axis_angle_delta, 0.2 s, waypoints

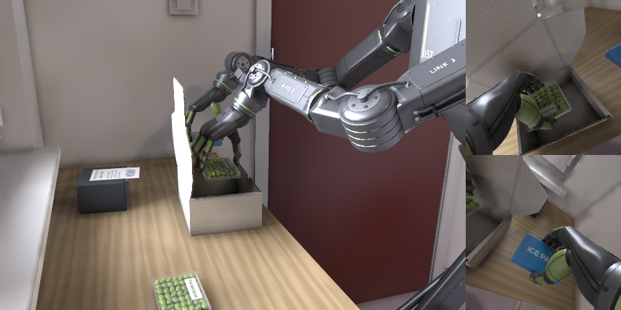R 580 -309 122, -1 11 -99, 99 14 1, 71, tips 15 3 124, 21 89 125, 4 90 125, -13 90 122, -27 86 109. L 559 -89 121, 1 -10 -99, -99 -13 1, 74, tips 15 -2 124, 21 -91 125, 4 -91 125, -13 -91 121, -28 -89 109. Base. Camera 614 893 458, -9 -95 -31, -100 9 -1

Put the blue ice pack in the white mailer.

right position: 0.0 0.0 0.1; gripper: 5.6; thumb: 0.0 1.1 0.0; index: 0.0 -0.7 0.0; middle: 0.0 -0.3 0.0; ring: 0.0 -0.1 0.0; little: 0.0 0.1 0.0
left position: -0.1 0.0 -1.2; gripper: 5.9; thumb: 0.0 -1.2 0.0; index: 0.0 0.6 0.0; middle: 0.0 0.4 0.0; ring: 0.0 0.2 0.0; little: 0.0 0.0 0.0
base: 0.0 0.0 0.0
